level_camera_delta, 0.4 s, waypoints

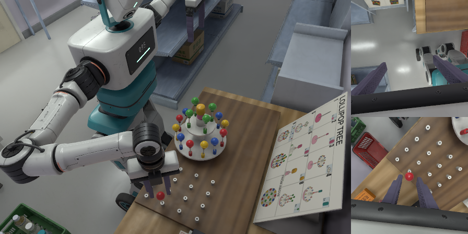R -90 705 355, 1 100 1, 98 -1 19, 39. L 60 565 1052, 0 100 0, -40 0 -92, 128. Base. Camera 823, -4 73 68, 100 6 0

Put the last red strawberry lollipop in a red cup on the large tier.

R499534502500500500500 B500500500
